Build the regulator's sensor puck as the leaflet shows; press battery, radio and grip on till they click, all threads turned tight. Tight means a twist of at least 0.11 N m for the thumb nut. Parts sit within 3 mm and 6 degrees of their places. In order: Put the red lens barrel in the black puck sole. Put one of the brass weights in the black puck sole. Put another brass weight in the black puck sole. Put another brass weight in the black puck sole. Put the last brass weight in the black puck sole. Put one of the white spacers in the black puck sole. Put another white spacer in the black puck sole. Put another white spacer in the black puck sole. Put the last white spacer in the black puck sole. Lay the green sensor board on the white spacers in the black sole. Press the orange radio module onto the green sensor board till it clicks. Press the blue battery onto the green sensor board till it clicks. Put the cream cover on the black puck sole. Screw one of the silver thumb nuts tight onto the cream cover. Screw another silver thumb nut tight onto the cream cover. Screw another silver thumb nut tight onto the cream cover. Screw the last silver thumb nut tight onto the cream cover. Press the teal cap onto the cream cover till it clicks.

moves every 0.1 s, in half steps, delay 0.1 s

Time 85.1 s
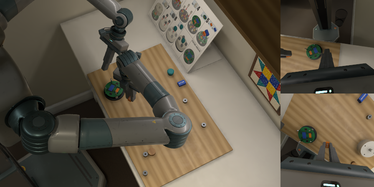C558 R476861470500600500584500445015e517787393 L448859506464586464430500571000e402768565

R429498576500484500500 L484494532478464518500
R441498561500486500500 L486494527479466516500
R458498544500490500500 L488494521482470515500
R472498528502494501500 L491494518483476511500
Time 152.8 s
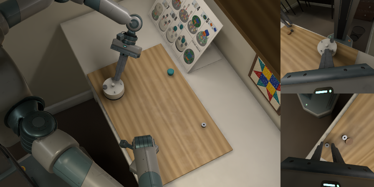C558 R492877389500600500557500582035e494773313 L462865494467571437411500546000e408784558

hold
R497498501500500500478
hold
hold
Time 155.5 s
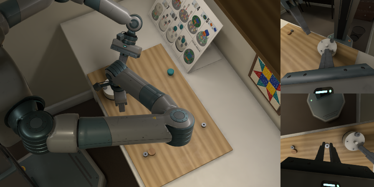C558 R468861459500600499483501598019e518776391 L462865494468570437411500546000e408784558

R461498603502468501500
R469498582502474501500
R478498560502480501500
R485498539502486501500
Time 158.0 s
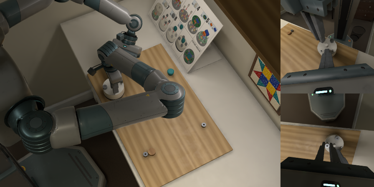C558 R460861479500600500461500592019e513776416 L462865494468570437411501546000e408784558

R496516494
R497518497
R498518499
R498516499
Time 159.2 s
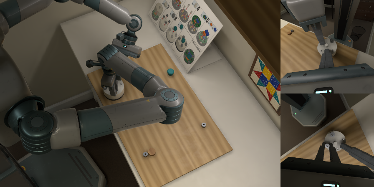C558 R460866479500600500537500593019e512785414 L462865494468570437411501546000e408784558

R501500498500642500500e493536489
R501500498500642500500
R501500498500642500500
R501500498500642500500
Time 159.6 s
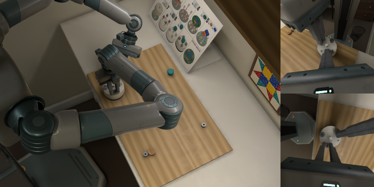C558 R460866479500600500593500538019e511791412 L462865494468570437411501546000e408784558

R501500498500642500500
R501500496500642500500e492536488
R501500496500642500500
R501500496498642499500
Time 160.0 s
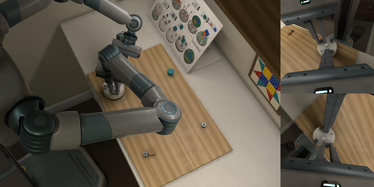C558 R460866479500600500591500459019e510798410 L462865494468570437411501546000e408784558

R501500496498644499500
R500500496498644499500
R500500496499642497500
R500500496499642497500
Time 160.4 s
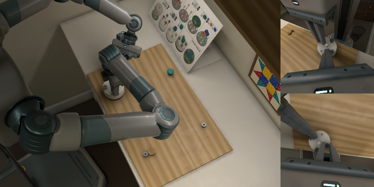C558 R460866479500600500533500406019e508805409 L462865494468570437411501546000e408784558

R500500496498634499500
R498500495500598500500
R499500497500554500500
hold
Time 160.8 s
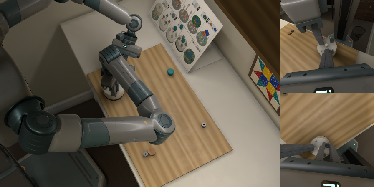C558 R460866478500600500460500408019e504813407 L462865494468570437411501546000e408784558

R499500497
hold
hold
R499500497498498499510
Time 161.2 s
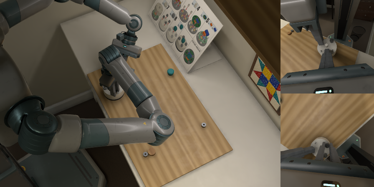C558 R460866478500600501452500412019e504814407 L462865494468570437411501546000e408784558

R499500497498498499506
hold
R497498501500500500500
R497498501500476500500
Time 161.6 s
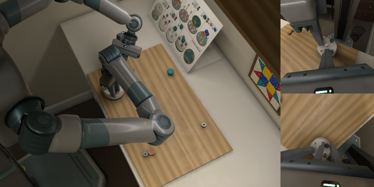C558 R461866478500600500452500412025e504814407 L462865494468570437411501546000e408784558

R496498500500434500500e513472505
R496498500500392500500
R497498501502368501500
R498498499501360503500
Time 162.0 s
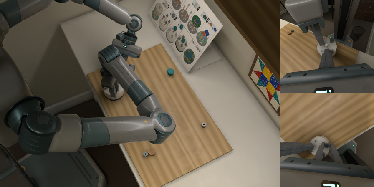C558 R460866478500600500479500402025e505810408 L462865494468570437411501546000e408784558

R498498499499358502500
R500498500500358500500
R498498499500358500500e515454512
R498498499501358503500
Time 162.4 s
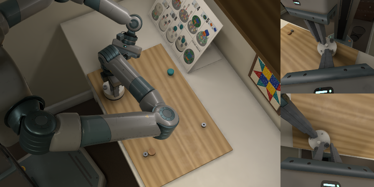C558 R460866478500600500555500417025e508803409 L462865494468570437411501546000e408784558

R500498500499358502500
R500498500499358502500
R500498500500358500500e511456511
R497498501502358501500
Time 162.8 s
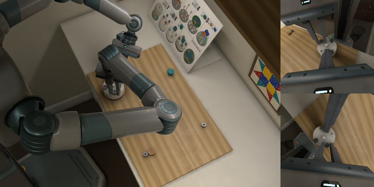C558 R460866478500600500598500482025e510796411 L462865494468570437411501546000e408784558

R498500499500358500500
R498498499499358502500
R498498499499358502500
R498498499499358502500
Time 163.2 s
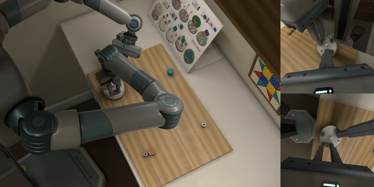C558 R460866478501600500581500559025e512789413 L462865494468570437411501546000e408784558

R498498499500358500500e503462514
R498498499500356500500
R498498499500356500500
R498500499499358502500
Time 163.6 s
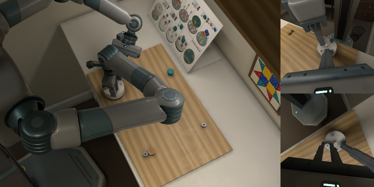C558 R460866478501600500513500599025e513783414 L462865494468570437411501546000e408784558

R500498500499358502500e503464510
R500500500499358502500
R500498500500358500500
R498498499500358500500
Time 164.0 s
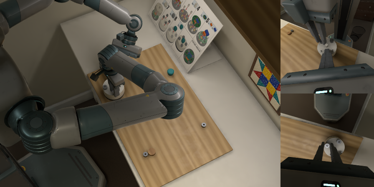C558 R460866479500600500437500578025e513778416 L462865494468570437411501546000e408784558

R498498499500358500500
R498498499500358500500e500464513
R498500499500358500500
R498498499500382500500
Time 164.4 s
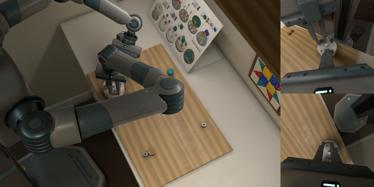C558 R460866478500600500400500509025e513773418 L462865494468570437411501546000e408784558

R498498499500424500500
hold
hold
hold
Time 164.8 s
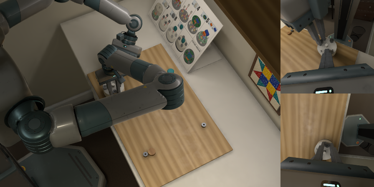C558 R460866478500600500409500458025e513769419 L462865494468570437411501546000e408784558

hold
R498498499500500500489
hold
hold
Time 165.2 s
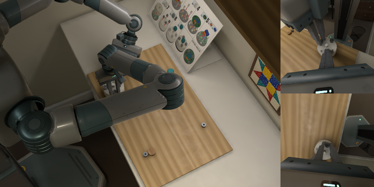C558 R460866478500600500410500457019e513769420 L462865494468570437411501546000e408784558

hold
R498500499500508500500
R498500499500546500494
R498500499500588500500
R498500499500622500500
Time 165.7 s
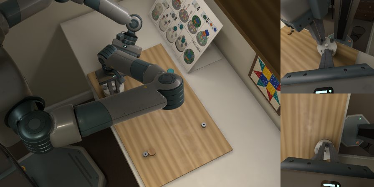C558 R460866478500600500407500462019e513769419 L462865494468570437411501546000e408784558

R498500499500636500500
R498500499500642500500e502528488
R498500499500642500500
R498498499500642500500
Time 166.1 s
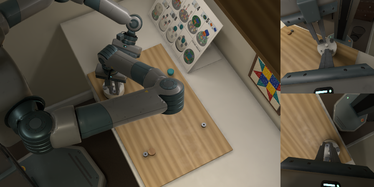C558 R460866479500600500405500533019e513774417 L462865494468570437411501546000e408784558

R498498499500642500500
R498498499500642500500
R498498499500644500500
R498500499500644500500
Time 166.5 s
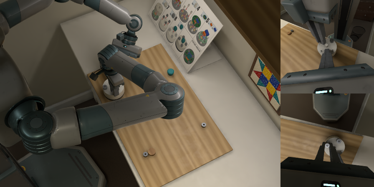C558 R460866479500600500458500591019e513779416 L462865494468570437411501546000e408785558

R498500499500642500500
R498500499500642500500e495532490
R498498499500642500500
R498498499500642500500
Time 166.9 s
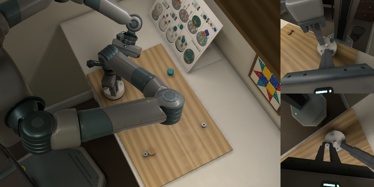C558 R460866478500600500537500593019e512785414 L462865494468570437411501546000e408784558

R498498499500642500500
R500498500501642498500
R500498500501642498500
R501498498500642500500
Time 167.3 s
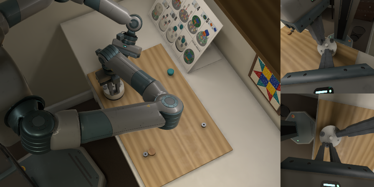C558 R460866478500600500593500538019e511791412 L462865494468570437411501546000e408784558

R499500497500642500500e491538490
R499500497500644500500
R499498497499644497500
R499498497498642499500
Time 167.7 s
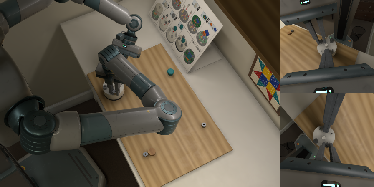C558 R460866478500600500591500459019e510798410 L462865494468570437411501546000e408784558

R499498497498642499500
R499498497500642500500
R499498497498642499500
R499498497498642499500e482540496
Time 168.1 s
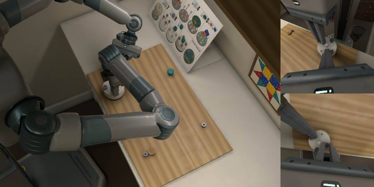C558 R460866479500600500533500406019e507805409 L462865494468570437411501546000e408784558

R499498497498634499500
R497498497498598499500
R497498497498554499500
hold
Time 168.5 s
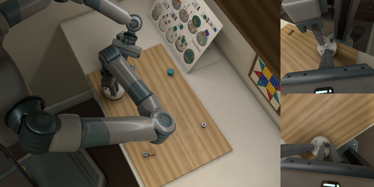C558 R460866479500600500460500408019e505812408 L462865494468570437411501546000e408784558

hold
hold
hold
R497498497500498500510
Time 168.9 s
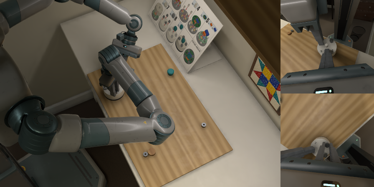C558 R460866479500600500452500412019e504813408 L462865494468570437411501546000e408784558

R497498497500498500506
R498498499
hold
R499500502500476500500
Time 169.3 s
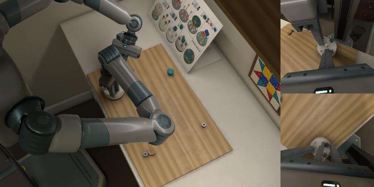C558 R460866478500600500452500412025e504813407 L462865494468570437411501546000e408784558

R498500499500434500500
R500498500500392500500
R500498500500368500500
R498498499500360500500
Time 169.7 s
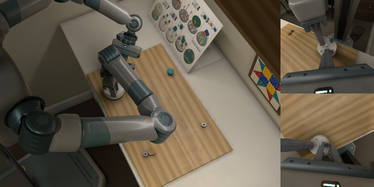C558 R460866478500600500489500401025e505810408 L462865494468570437411501546000e408784558

R498498499499358502500e520448510
R498498499500358500500
R500498500500358500500
R498498499500358500500
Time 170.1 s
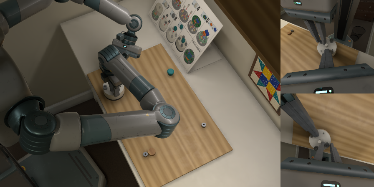C558 R460866478500600500564500423025e508802410 L462865494468570437411501546000e408784558

R500498500499358502500
R498498499499358502500
R498500499499358502500
R498498499501358503500e510458508
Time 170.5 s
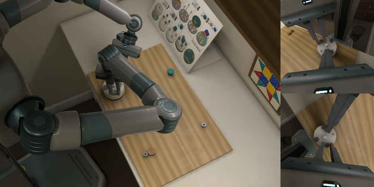C558 R460866478500600500600500492025e510796411 L462865494468570437411501546000e408784558

R498498499499358502500
R500498500500358500500
R497498501500358500500
R500498500500358500500
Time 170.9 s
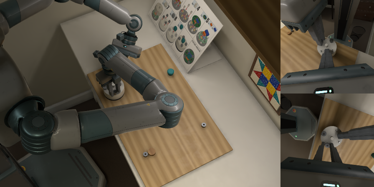C558 R460866478500600500574500567025e512789413 L462865494468570437411501546000e408784558

R498498499499358502500e505462510
R498498499499358502500
R498498499499358502500
R498498499499358502500
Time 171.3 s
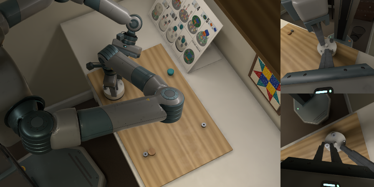C558 R460866478500600500503500600025e513783415 L462865494468570437411501546000e408784558

R500498500500358500500e502464511
R498500499500358500500
R498498499500358500500
R498498499500358500500
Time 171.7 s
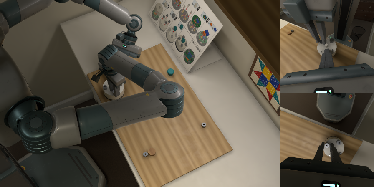C558 R460866478500600500430500572025e513777416 L462865494468570437411501546000e408784558

R498498499500358500500
R498500499500356500500e500466511
R498500499500356500500
R500498500500382500500
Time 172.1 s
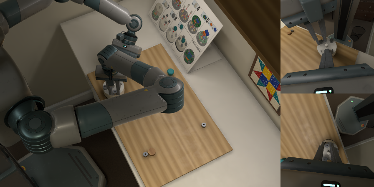C558 R460866478500600500400500499025e513772418 L462865494468570437411501546000e408784558

R500498500500426500500
hold
R498498499500490500500
R498498499
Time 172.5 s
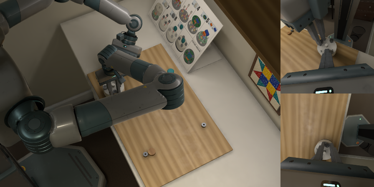C558 R460866478500600500410500457025e513769419 L462865494468570437411501546000e408784558

hold
R498498499500500500489
hold
hold
